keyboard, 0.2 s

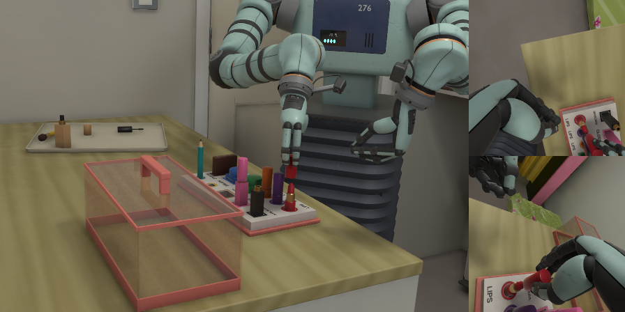R 115 273 972, 0 100 0, -28 0 -96, 14, tips 12 25 104, 20 51 105, 5 53 105. L 216 238 914, -79 47 40, -42 -88 21, 0, tips 10 -34 103, 18 -38 104, 3 -42 105. Base. Camera 1195, 1 27 96, 100 -4 0

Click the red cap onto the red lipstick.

R> d1 f4 s1 k1 x14
